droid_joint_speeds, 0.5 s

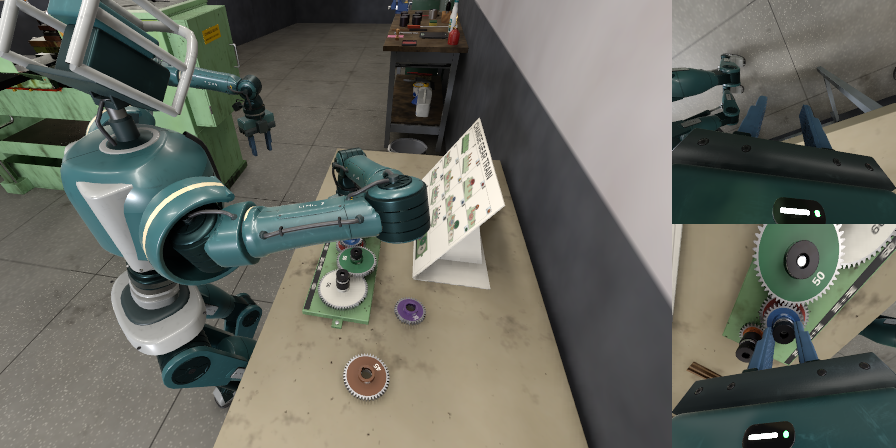R joints 108 45 -116 115 -84 72 162, 409 -178 83, 0 0 -100, -99 11 0, 28. L joints 120 61 -122 112 -79 80 -44, 419 292 132, 0 0 -100, 100 0 0, 46. Torso joints 392. Base. Camera -33 -674 687, 47 59 -66, 77 -64 -3

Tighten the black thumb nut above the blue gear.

[-0.06, 0.01, 0.07, 0.00, -0.02, 0.04, -2.18, 0.61, 0.00, 0.00, 0.00, 0.00, 0.00, 0.00, 0.00, 0.58, 0.001, 0.000, 0.000, 0.000]
